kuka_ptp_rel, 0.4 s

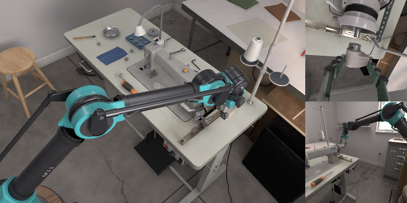R joints 104 46 102 5 71 75, 14 -911 161, 0 -33 -95, 0 -95 33, 67. Camera -263 -205 1017, 47 -43 -77, -64 -76 3

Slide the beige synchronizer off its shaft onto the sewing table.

PTP_REL {A1 0.42, A2 -0.02, A3 1.23, A4 0.14, A5 0.03, A6 -0.44}
GRIP(54.3)
